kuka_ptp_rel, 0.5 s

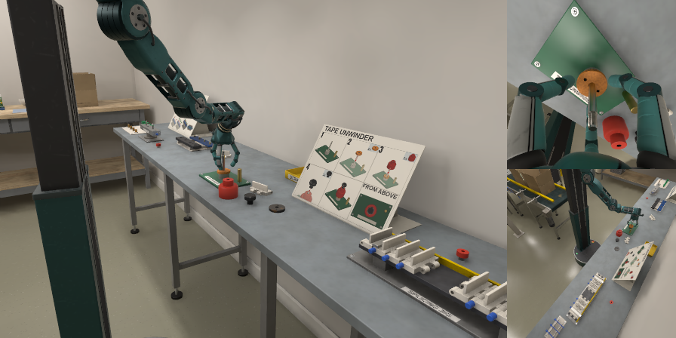R joints -39 38 48 40 -79 96, 432 377 73, 0 0 -100, 46 -89 0, 60, tips 0 -38 152, 33 19 152, -33 19 152. Torso joints 832. Base. Camera 55 -1075 517, 32 90 -30, 94 -33 0

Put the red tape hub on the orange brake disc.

PTP_REL {A1 1.20, A2 -2.52, A3 23.22, A4 -0.49, A5 -15.12, A6 14.94}
GRIP(66.3)
SET_middle({middle_x -1.0, middle_y 0.3, middle_z 0.1})
